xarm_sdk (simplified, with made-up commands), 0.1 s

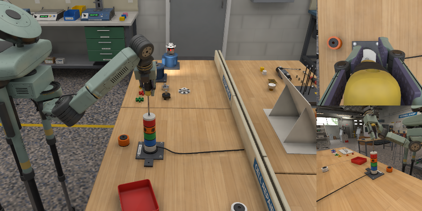R 716 -62 320, 3 41 -91, 100 0 4, 26. Base. Camera 838 -1132 848, -7 87 -49, 100 7 -2
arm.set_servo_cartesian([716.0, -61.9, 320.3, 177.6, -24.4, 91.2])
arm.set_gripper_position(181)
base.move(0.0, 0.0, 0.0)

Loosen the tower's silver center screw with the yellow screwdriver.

arm.set_servo_cartesian([714.0, -62.1, 317.3, 177.6, -24.5, 100.6])
arm.set_gripper_position(0)
base.move(-0.2, -0.1, 0.0)
